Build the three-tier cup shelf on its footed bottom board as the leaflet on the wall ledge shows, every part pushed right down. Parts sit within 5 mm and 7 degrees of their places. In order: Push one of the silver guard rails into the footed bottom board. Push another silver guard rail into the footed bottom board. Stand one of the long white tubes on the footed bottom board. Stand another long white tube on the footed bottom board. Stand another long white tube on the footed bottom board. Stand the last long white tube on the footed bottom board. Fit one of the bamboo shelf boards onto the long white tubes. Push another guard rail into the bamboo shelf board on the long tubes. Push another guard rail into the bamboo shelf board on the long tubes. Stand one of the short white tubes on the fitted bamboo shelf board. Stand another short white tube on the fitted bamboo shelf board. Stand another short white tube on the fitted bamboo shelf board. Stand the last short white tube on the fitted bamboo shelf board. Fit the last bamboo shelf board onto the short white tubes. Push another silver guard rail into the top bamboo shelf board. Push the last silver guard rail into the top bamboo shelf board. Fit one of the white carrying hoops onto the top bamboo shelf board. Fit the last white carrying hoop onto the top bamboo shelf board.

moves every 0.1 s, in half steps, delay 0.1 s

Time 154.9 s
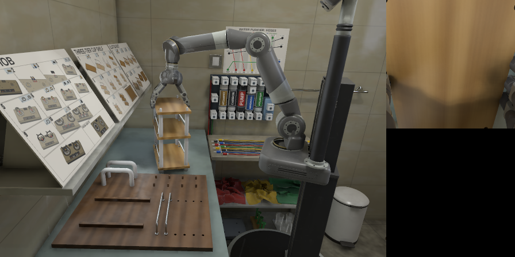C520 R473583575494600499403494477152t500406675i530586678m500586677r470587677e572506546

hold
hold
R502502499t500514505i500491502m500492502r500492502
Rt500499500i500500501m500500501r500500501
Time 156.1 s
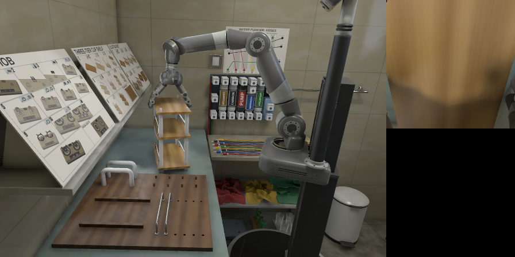C520 R473583575494600499403494477152t500398671i530598674m500598674r470598674e572506546

Rt500502501
hold
hold
hold
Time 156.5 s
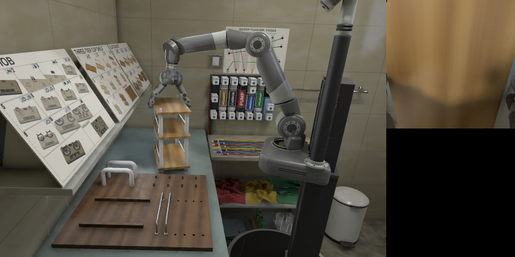C520 R473583575494600499403494477152t500400672i530597674m500597674r470598674e572506546

hold
hold
R500466500t500510504i500492504m500492504r500490504
R501430497t500514504i500488504m500488504r500486504
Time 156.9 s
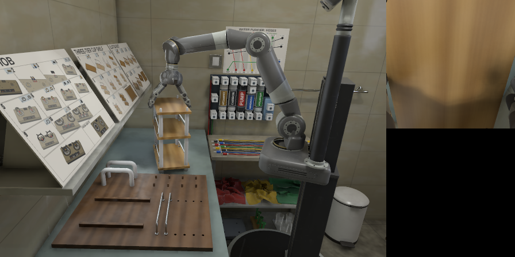C520 R474582575494600499403494477152t500400672i530597674m500597674r470598674e572506546

R506418483501502502500t500511503i500489503m500489503
R511426463500502504500t500503501i500490501m500490501r500490501
R521452433498502505500t500496500i500488500m500487500r500488500
R529480411499504507500t500496500i500488500m500488500r500489500
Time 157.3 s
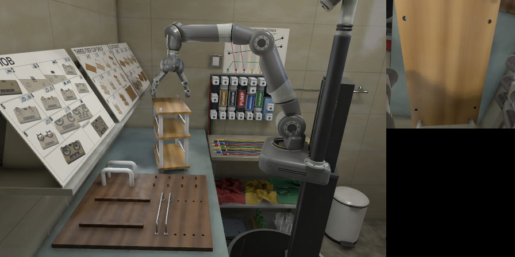C520 R475565569491600499403491478148t500411676i530582678m500582678r470581678e575504544

R529494400499504509500t500506500i500489500m500488500r500489500
R528500398499504509500t500513500i500488500m500488500r500489500
R525512401499504509500t500512500i500488500m500488500r500489500
R524522404497504510500t500511499i500488500m500488500r500489500
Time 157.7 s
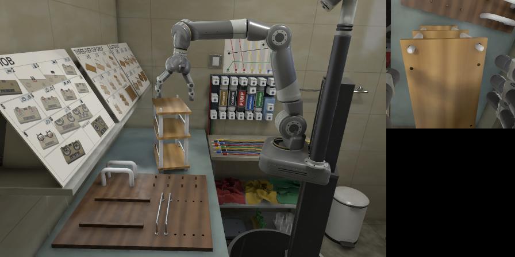C520 R481565547484599499403484482125t500417676i530567678m500566678r470566678e589499538

R517534404497504510500t500511500i500488500m500488500r500489500
R515546410497504510500t500512500i500488500m500488500r500488500
R510556414497504510500t500512500i500488500m500488500r500488500
R508560419499504509500t500512500i500488500m500488500r500488500
